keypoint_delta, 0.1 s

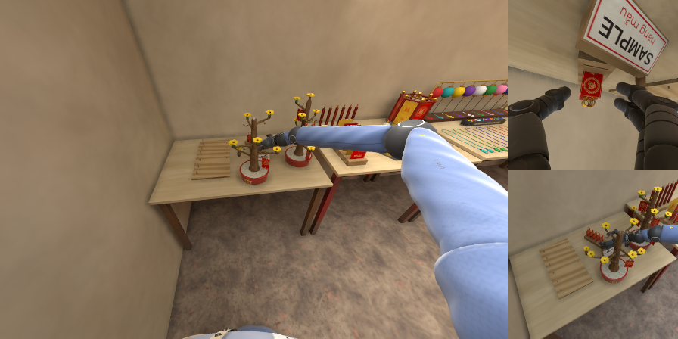R 40 635 979, -46 56 69, -80 8 -60, 78, tips 0 -51 177, 15 50 178, -15 50 178. Base. Head 3 41. Camera 720, 0 66 75, 100 0 0

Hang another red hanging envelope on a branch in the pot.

R498504507494501495505500503t500505500i500495500m500495500 B500500500
